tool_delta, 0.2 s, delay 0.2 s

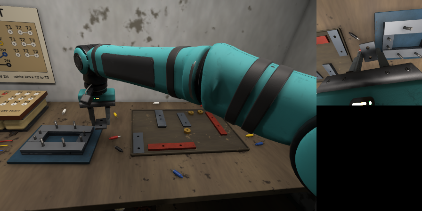R -184 354 494, 1 100 1, -98 1 -22, 39. Camera 465, 3 48 87, 100 -7 0

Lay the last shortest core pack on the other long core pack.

R490575529500501519490
